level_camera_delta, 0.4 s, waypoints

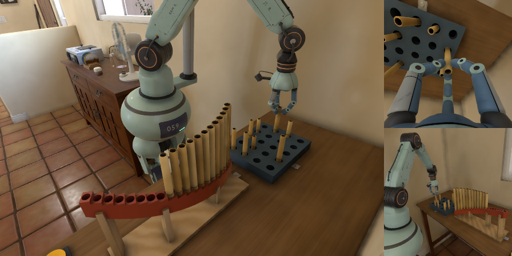R 303 388 726, 0 100 0, 87 0 49, 13, tips 0 -14 146, 12 7 146, -13 7 147. Base. Camera 520, -3 52 85, 100 7 0

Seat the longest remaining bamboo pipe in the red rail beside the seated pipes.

R500494500500500500487t500517491i479488486m521488486
